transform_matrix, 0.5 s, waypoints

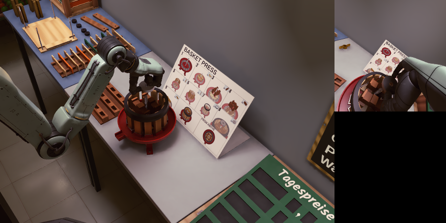R 528 197 244, 1 0 -100, 93 37 1, 28, tips 22 24 129, 22 89 130, 8 54 76, -13 52 67. Base. Camera 371 -740 1103, 17 68 -72, 97 -23 0
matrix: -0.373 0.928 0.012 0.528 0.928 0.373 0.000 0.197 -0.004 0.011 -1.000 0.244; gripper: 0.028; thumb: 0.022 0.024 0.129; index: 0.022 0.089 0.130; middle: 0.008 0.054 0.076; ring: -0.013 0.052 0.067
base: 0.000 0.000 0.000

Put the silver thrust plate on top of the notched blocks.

matrix: -0.376 0.926 0.003 0.525 0.926 0.376 0.009 0.201 0.007 0.006 -1.000 0.244; gripper: 0.013; thumb: 0.022 0.031 0.127; index: 0.023 0.082 0.128; middle: 0.008 0.053 0.077; ring: -0.013 0.051 0.068
